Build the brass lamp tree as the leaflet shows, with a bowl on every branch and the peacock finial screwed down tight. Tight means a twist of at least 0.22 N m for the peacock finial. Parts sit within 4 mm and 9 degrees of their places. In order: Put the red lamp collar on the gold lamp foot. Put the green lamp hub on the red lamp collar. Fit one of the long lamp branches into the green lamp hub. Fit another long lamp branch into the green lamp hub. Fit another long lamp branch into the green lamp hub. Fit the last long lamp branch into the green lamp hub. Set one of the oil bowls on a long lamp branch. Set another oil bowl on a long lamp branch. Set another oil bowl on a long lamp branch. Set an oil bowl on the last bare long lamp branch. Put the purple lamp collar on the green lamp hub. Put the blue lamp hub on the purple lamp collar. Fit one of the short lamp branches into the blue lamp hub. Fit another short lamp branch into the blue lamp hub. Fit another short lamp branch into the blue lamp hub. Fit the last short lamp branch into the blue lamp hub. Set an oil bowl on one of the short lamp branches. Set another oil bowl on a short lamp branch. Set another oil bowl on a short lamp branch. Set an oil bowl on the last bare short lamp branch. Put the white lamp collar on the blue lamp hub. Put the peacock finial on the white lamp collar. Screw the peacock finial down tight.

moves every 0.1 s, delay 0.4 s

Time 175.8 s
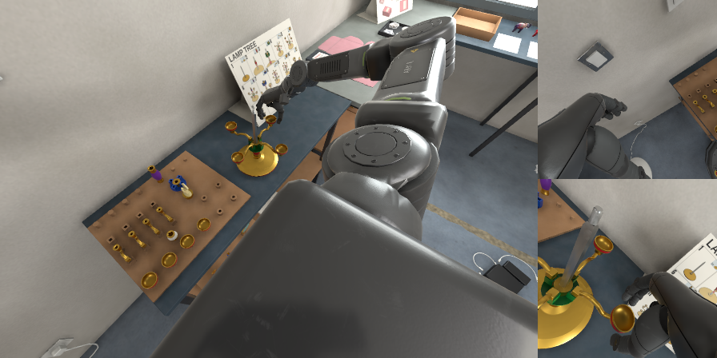C557 R500639410500600500411500546052t515513624i524580626m506580626r490539565l479539559e569551352 L372538248521597485579474445096t515512623i521394624m504394625r487393622l472396602e383533180 E445557

R499483498
R495474497
R489470494499500501500t500503500i500497500m500496500
R478467490498500501500t500505500i500495500m500494500
R467467485496500502500t500505500i500495500
R455466481495500503500i500498499m500498499
R448467478493500503500t500510498i499495499m500495498r500500498l501500498
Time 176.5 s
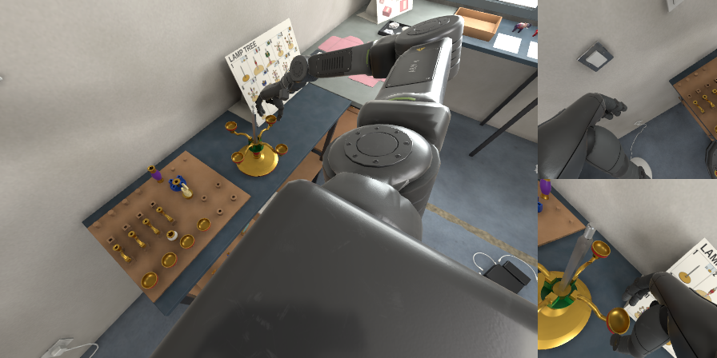C557 R500634410500600500411500546052t515513624i524580626m506580626r490540566l478539560e570550351 L372538248521597485579474445096t515512623i521394624m504394625r487393622l472396602e383533180 E445557

R442475476492500504500t500501500i500499500m500499500r500500501l501500500
R440486475491500505500m500501500r500500501
R438500474490500505500i500502501l500500501e463504517
R439511474490500505500i500501500m500501500
R439516474490500505500
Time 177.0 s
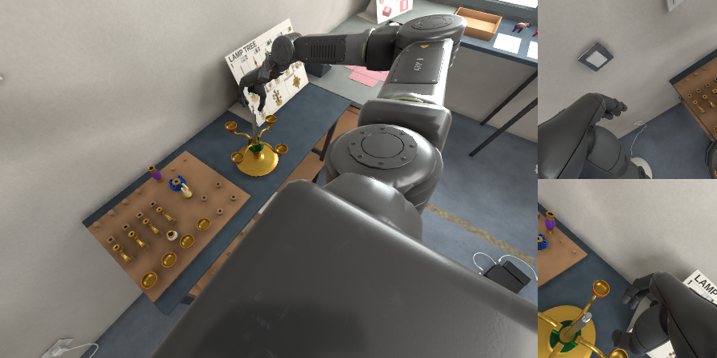C557 R482618402496600493411500546038t515521624i524574625m506573625r490540565l479539559e568550353 L372538248521597485579474445096t515512623i521394624m504394625r487393622l472396602e383533180 E445557

R440520473490500506500
R439519474490500506500
R440520474491500505500
R439519474491500505500
R440519474492500505500e448521497
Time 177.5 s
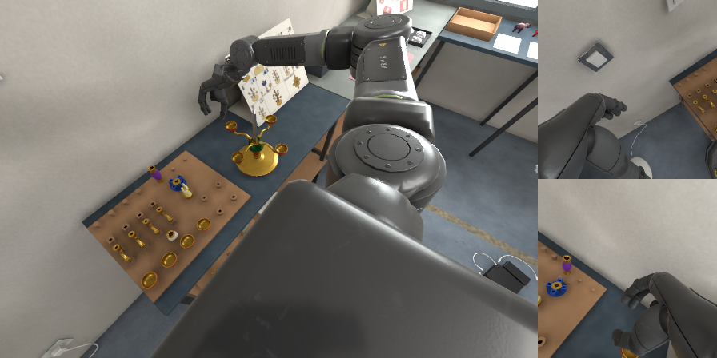C557 R452619389488596476411501546040t515520624i524574625m506574625r490540566l479539560e549553360 L372538248521597485579474445096t515512623i521394624m504394625r487393622l472396602e383533180 E445557

R443518476494501504500e448518494
R448517477495501503500e453517490
R458518480497500503500e459518489
R469519484498500502500
R482518490
